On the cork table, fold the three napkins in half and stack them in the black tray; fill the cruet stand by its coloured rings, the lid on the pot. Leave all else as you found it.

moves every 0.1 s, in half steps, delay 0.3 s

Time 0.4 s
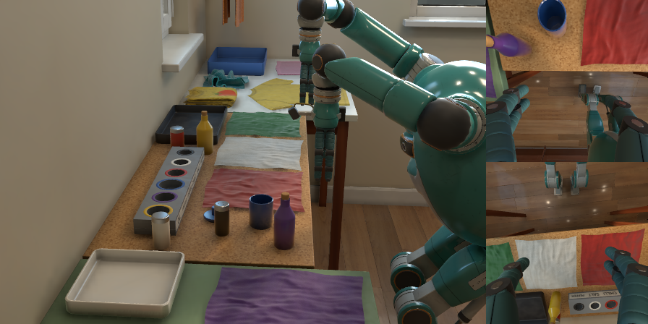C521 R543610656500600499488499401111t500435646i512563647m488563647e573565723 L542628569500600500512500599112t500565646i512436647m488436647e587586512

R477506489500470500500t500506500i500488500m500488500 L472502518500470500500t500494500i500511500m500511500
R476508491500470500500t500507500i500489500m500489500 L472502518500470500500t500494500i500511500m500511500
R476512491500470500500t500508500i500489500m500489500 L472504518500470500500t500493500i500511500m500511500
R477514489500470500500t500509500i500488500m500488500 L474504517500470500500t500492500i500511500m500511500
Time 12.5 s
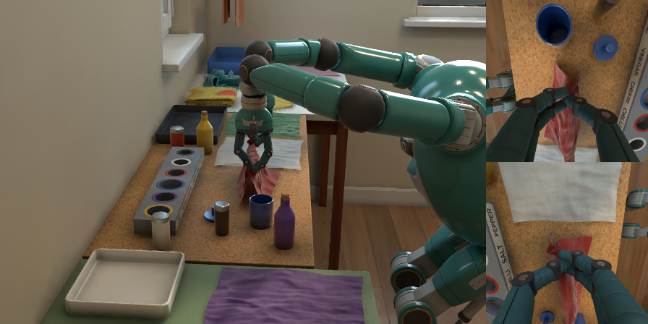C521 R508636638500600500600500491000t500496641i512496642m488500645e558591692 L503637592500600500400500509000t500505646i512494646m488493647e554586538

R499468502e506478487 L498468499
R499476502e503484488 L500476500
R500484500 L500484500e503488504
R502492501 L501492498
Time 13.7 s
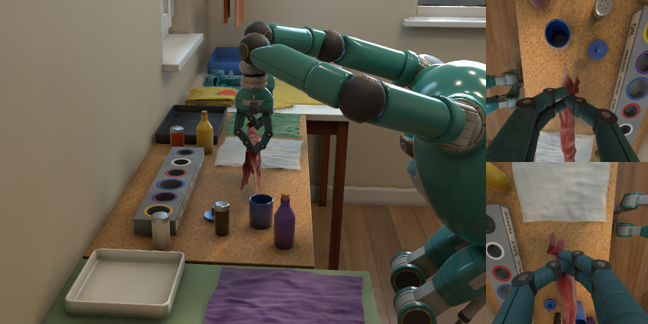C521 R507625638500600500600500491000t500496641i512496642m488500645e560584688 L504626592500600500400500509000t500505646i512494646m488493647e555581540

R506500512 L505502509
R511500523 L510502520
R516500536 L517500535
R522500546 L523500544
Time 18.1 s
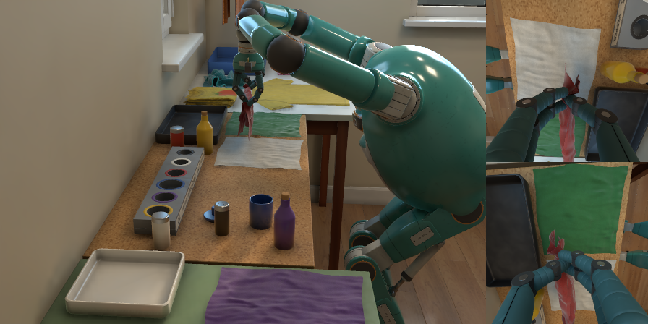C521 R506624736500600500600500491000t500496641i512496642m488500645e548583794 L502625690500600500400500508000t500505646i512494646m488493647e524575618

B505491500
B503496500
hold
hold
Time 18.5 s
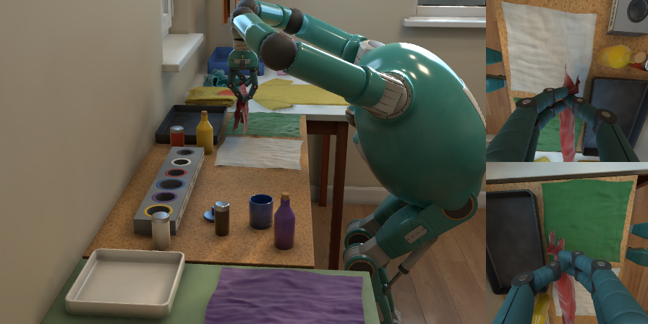C521 R503624744500600500600500491000t500496641i512496642m488500645e544583803 L498625698500600500400500508000t500505646i512494646m488493647e520575626

hold
hold
hold
hold
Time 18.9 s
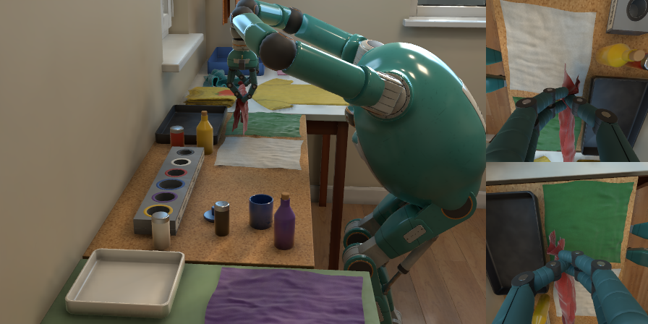C521 R503623745500600500600500491000t500496641i512496642m488500645e544583804 L498625698500600500400500508000t500505646i512494646m488493647e519575628

L500500500
hold
hold
R500500500
hold
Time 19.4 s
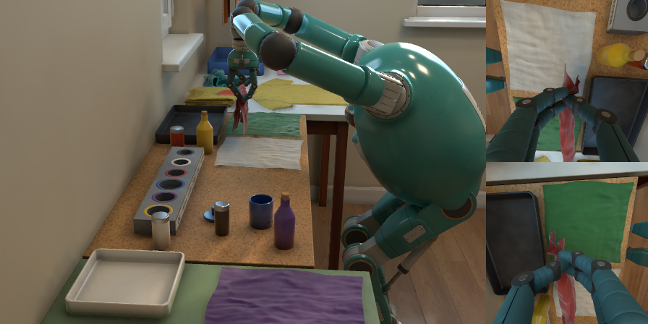C521 R503624745500600500600500491000t500496641i512496642m488500645e544583804 L498625698500600500400500508000t500505646i512494646m488493647e519575628

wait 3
R499500506 L497500505
R496500514499500502500 L497498512499500502500
R494498522501500503500 L495498520501500503500
R494498526501500503500 L495498524500500504500
R491498529500500504500 L493498530500500504500
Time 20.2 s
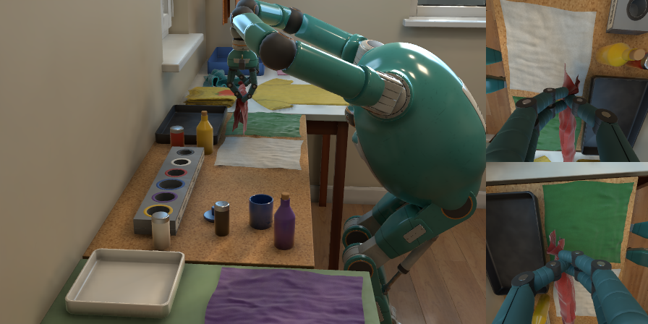C521 R503623745500600500600500491000t500496641i512496642m488500645e544584804 L498625699500600500400500508000t500505646i512494646m488493647e519575628

R487498532500500504500 L489496532500500504500
R486498533500500504500 L487498532500500504500
R485500533500500504500 L485498531502502505500
R483500532501500507500 L484498530501502507500
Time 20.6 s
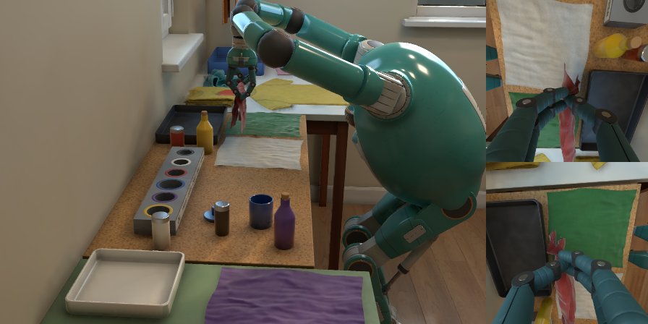C521 R501623750497600500600503491000t500496641i512496642m488500645e546584808 L497625704497600500400497508000t500505646i512494646m488493647e518575633

R480500528501500507500 L481498526501500507500
R476500522501500507500 L474500521501500507500
R470500517500500509500 L471502515500500509500
R468504511500500509500 L469506510499500511500
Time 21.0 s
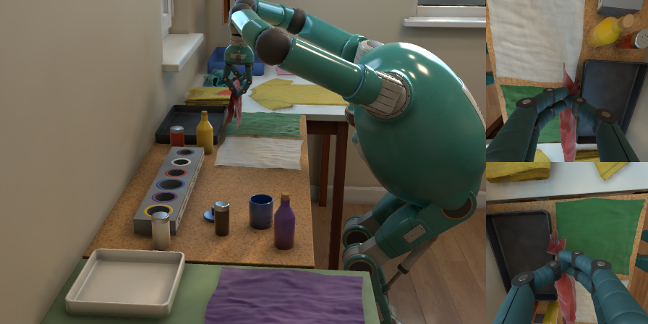C521 R498623757493600501599507491000t500496641i512496642m488500645e548585811 L493624711493600501401493509000t500505646i512494646m488493647e517575639

R468510507501500512500e500500500 L468510507501500512500
R469514505501500512500 L471514506501500512500
R471514506502500510500 L471516504502500510500
R471518506500500509500 L469516505502500510500
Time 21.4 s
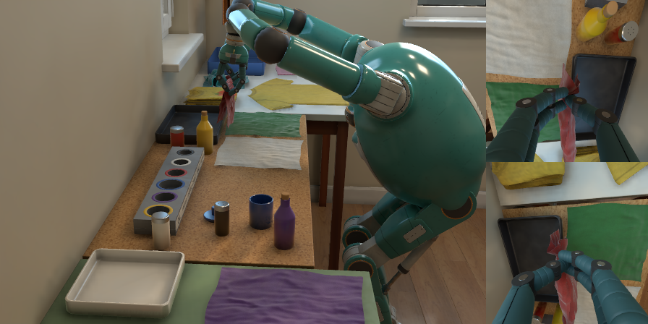C521 R491623761487599501599513492000t500496641i512496642m488500645e549586812 L487624715487599501401487509000t500505646i512494646m488493647e517575644

R471520504500500509500 L470518503500500509500
R471520504502502510500 L472520502500500509500
R472518502502502510500 L472520502500500509500
R472520502500500509500 L471520502500500509500
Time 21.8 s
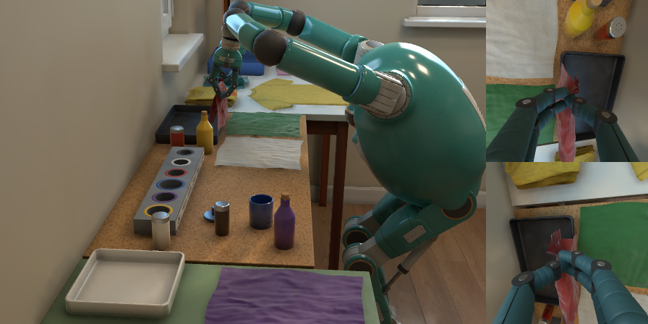C521 R485627763480598502598520492000t500496641i512496642m488500645e548587812 L480628716480598502403479509000t500505646i512494646m488493647e516577644

R472522502500500509500 L471520502500500509500
R472522502500500509500 L472522502500500509500
R473522501501500507500 L475524501501500507500
R475524501501500507500 L475524501501500507500
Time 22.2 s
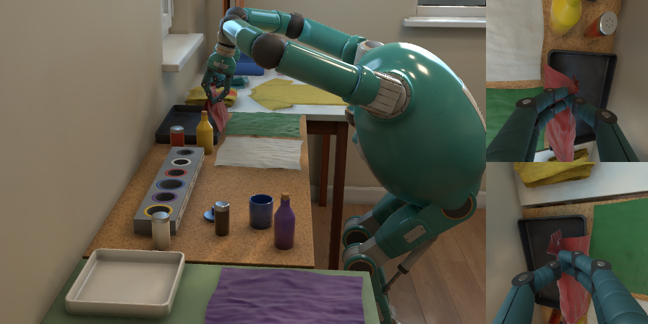C521 R478631763474596503596527491000t500496641i512496642m488500645e547590812 L474632717473596502404473509000t500505646i512494646m488493647e515579646

R477524502499500506500 L475524501501500507500
R477526502499500506500 L477524502501500507500e498504504
R476526504501500507500 L477524502501500507500e497506505
R477526502501500507500 L475524501501500507500
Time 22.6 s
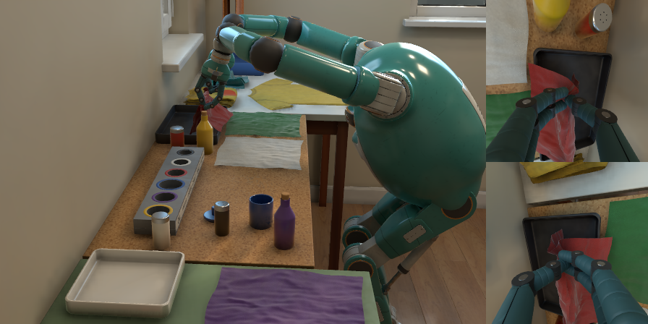C521 R472636764468595503594532492000t500496641i512496642m488500645e545593811 L468637717468595503406468509000t500505646i512494646m488493647e514582646

R475524501501500507500 L476528500500500504500
R475524501501500507500e495508496 L475524501501500507500
R474524503499500506500e495506497 L474524503501500507500
R475522501499500506500 L474522503499500506500
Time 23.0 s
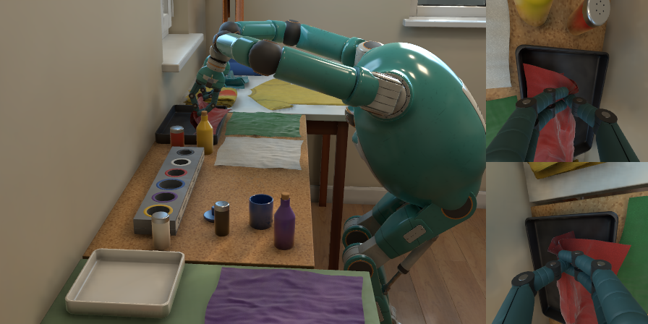C521 R467641764464593503593536492000t500496641i512496642m488500645e544596810 L463642718463593503407463508000t500505646i512494646m488493647e513584647

R474524503500500504500 L472522502500500504500
R472522502500500504500 L473520501502500505500
R472520502502500505500 L473522501
R472520502502500505500 L471520502500500504500
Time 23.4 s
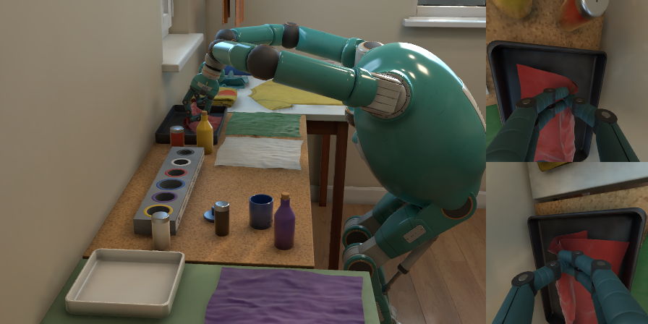C521 R461646765459591503591541492000t500496641i512496642m488500645e543598809 L457648719459591503409459509000t500505646i512494646m488493647e512588649

R472520502500500504500 L472520502500500504500
R472518502500500504500 L474518503500500504500
R477516502500500504500 L475516501500500504500
R484512501500500504500 L480510500500500504500
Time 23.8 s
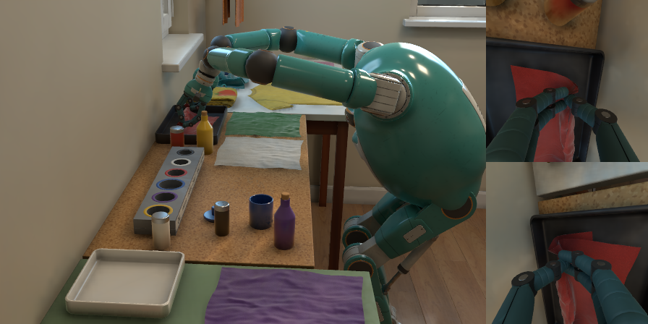C521 R455651765457590504590544492000t500496641i512496642m488500645e541601807 L451652719456590504410456508000t500505646i512494646m488493647e511591651

R488508501 L488508501
R493504501 L493504501
L498502499
hold
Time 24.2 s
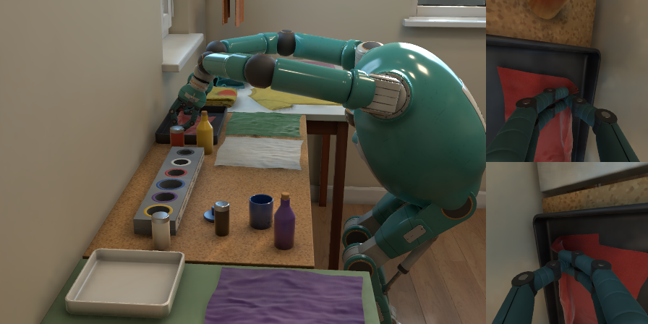C521 R450655766454589504588546492000t500496641i512496642m488500645e539604804 L446655719454589504412454508000t500505646i512494646m488493647e510594653

hold
R504492500 L504494500
R512484499499500497500 L512486499500500496500
R521474499499500493500 L521476499501500494500
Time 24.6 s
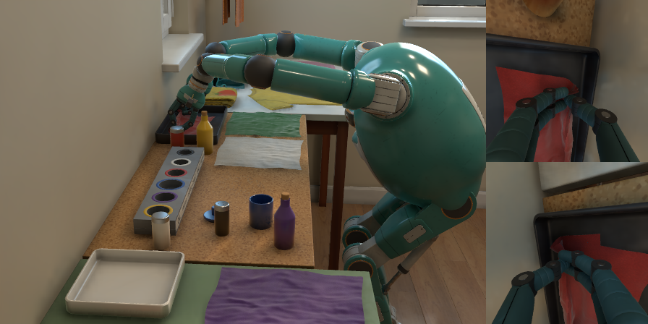C521 R449655766453588504588547492000t500496641i512496642m488500645e539604804 L445656719453588504412453508000t500505646i512494646m488493647e510595654

R527470499500500491500 L526468497500498491500
R529464498499500488500 L530464497498498490500
R532462498499500488500 L534462498499500488500
R534460498499500488500 L535462497499500488500
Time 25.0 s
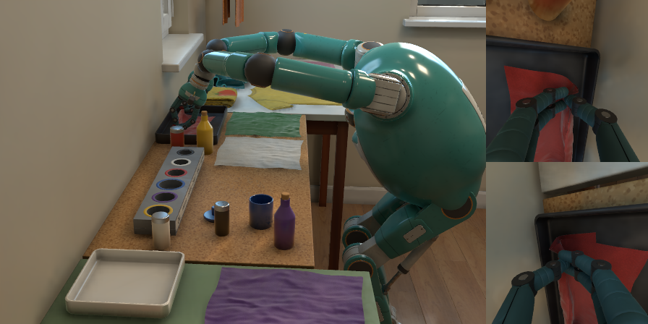C521 R452652766455589504589545492000t500496641i512496642m488500645e539602805 L447653719456590504411455508000t500505646i512494646m488493647e511593653

R536460499499502488500 L535460497499500488500
R536460499499502488500 L535462497499500488500
R534462498500500487500e508474502 L535460497500500487500
R532460498501500485500e506470496 L535460497499500484500
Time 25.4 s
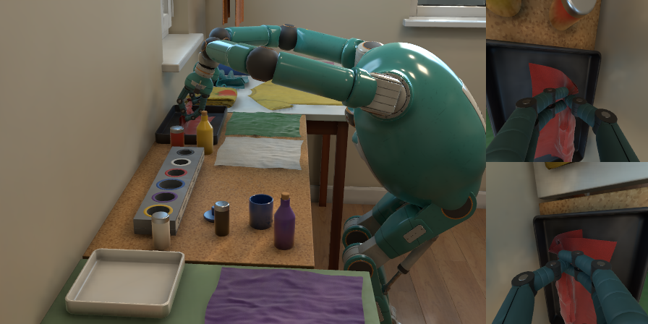C521 R459644765463593503592537492000t500496641i512496642m488500645e541598806 L455645719463593503408463508000t500505646i512494646m488493647e512588651

R532458498499500484500 L532460498499500484500
R532458498499500484500 L532458498499500484500
R534462498499500484500 L535462497499500484500
R537462497499500484500 L537462497499500484500
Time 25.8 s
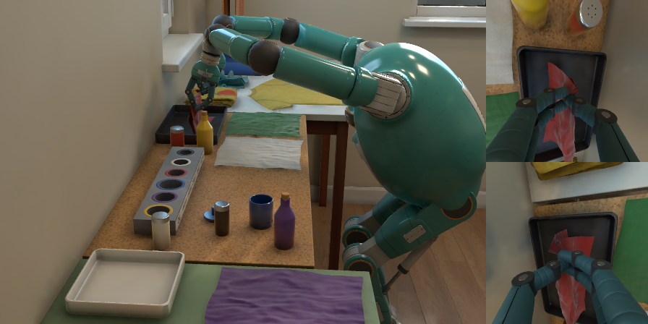C521 R467635764472596503596528491000t500496641i512496642m488500645e542592806 L462637718472596503404472508000t500505646i512494646m488493647e513584650

R539466496500500482500 L539466496497500483500
R544474496500500482500 L544476496497500483500
R546482497499500484500 L546482497499500484500
R544486496499502488500 L544486496500500487500
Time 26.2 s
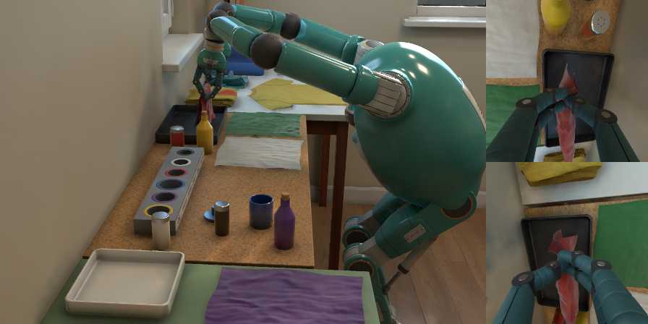C521 R474627764483599501598517491000t500497641i512496642m488500645e543588805 L470628717484599502402483508000t500505646i512494646m488493647e514580651

R541490497499502488500 L542490496499500488500
R531494499500500491500 L533494496500500491500
R522498500501500494500 L523498498498500495500
R513500500500500496500 L512500499499500497500
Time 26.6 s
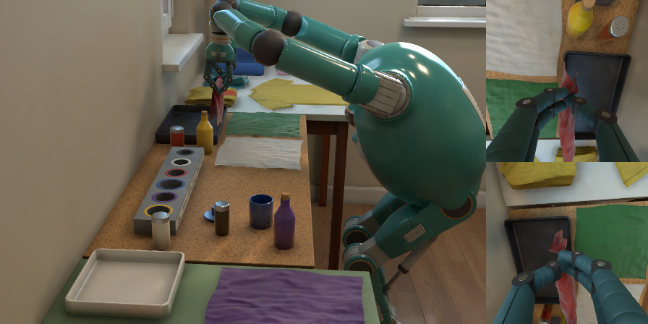C521 R484622763494600500599506491000t500497641i512496642m488500645e544586806 L480623716495600501401495509000t500505646i512494646m488493647e515578650

hold
hold
hold
hold
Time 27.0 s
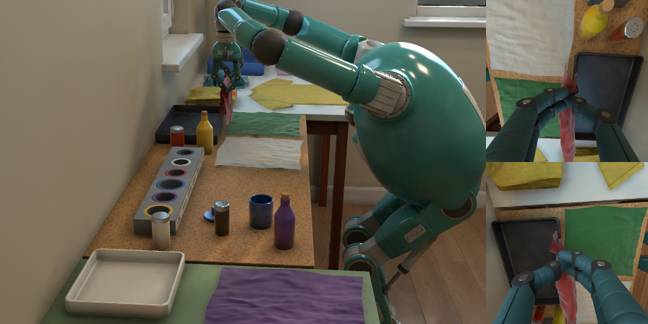C521 R490621762500600500600500491000t500497641i512496642m488500645e545586807 L486623716499600500400499509000t500505646i512494646m488493647e515577649

hold
R500506500e504494502 L500506500
R502512501 L503512499e501498498
R502518501 L503520499
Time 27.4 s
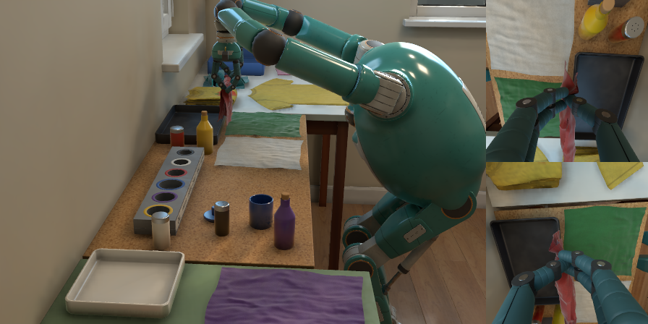C521 R490621762500600500600500491000t500497641i512496642m488500645e545586807 L486623716499600500400499509000t500505646i512494646m488493647e515577649

R503524499 L503524499
R503528499 L501530498499500497500
R502532501 L501532498
R497534501500500504500 L498532499501500503500
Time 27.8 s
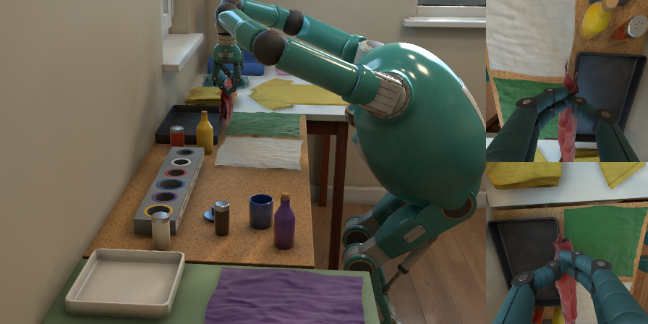C521 R490624762500600500600500491000t500497641i512496642m488500645e545586808 L486625716499600500400499509000t500505646i512494646m488493647e515577648

R493532501501500507500 L494532499501500507500
R488528501500500509500 L489530499500500509500
R483526503500500509500 L482526500500500509500
R479524503501500512500 L477524502500500509500
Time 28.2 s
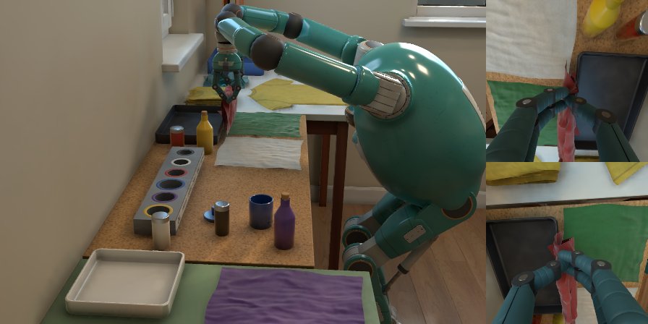C521 R490631762499600500600501491000t500497641i512496642m488500645e546589810 L486632716499600500400499509000t500505646i512494646m488493647e514580647

R475522501502500510500 L475522501500500509500
R475520501500500509500 L475520501501500512500
R475520501499500511500 L475520501501500512500
R474522503501500512500 L475520501501500512500
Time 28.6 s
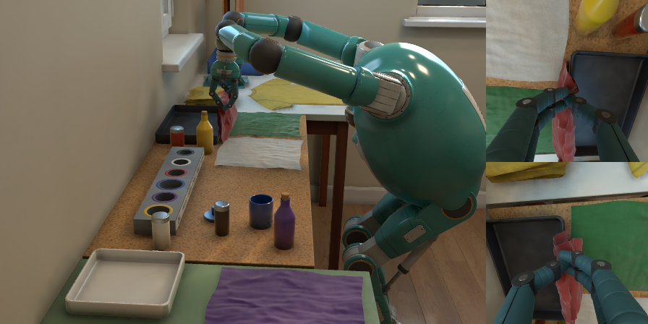C521 R486637763491600501599509491000t500497641i512496642m488500645e546592811 L482638716493600501401493509000t500505646i512494646m488493647e513583646

R474520503501500512500 L475520501501500512500
R472518502501500512500e498504499 L473520501501500512500
R472518502501500512500e498504499 L472518502501500512500
R472516502501500512500e498506499 L472516502501500512500
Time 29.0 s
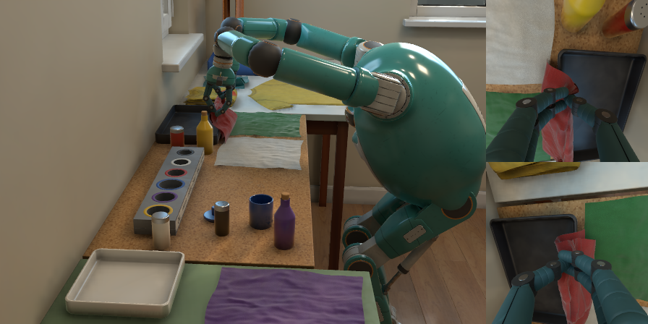C521 R481641763484599501598516491000t500497641i512496642m488500645e545595811 L477642717485599501402484509000t500505646i512494646m488493647e513585646

R474518503501500512500 L472516502501498512500
R472514502501500512500 L471514502501498512500
R472514502501500512500 L471514502501500512500
R470514503500500513500 L471516502501502512500
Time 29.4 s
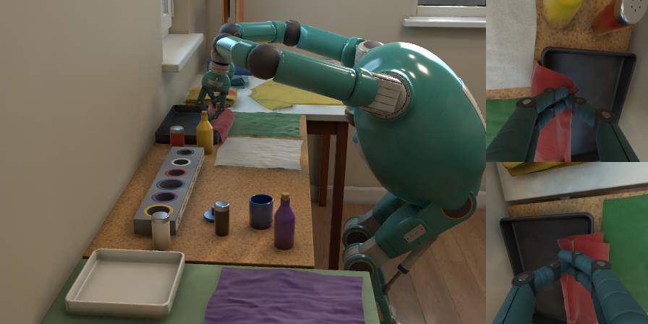C521 R474645764476597502597524491000t500497641i512496642m488500645e544596811 L471646717476597502403476509000t500505646i512494646m488493647e512587647

R470514503500500513500 L471516502501500512500
R472514502500500509500 L472514502500500509500
R471514502501500507500 L471512502500500509500
R468514502501500507500 L469512501501500507500
